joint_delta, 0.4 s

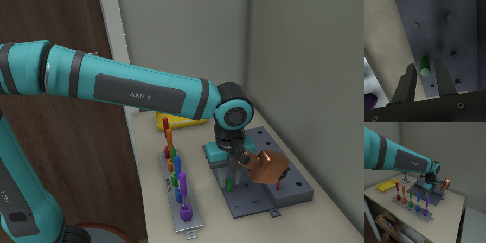R joints 7 -8 118 0 70 84, 551 -57 43, 0 0 -100, 100 -1 0, 28. Camera 363 -569 597, 13 82 -56, 97 -21 -8

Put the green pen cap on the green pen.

R500503511500485500500
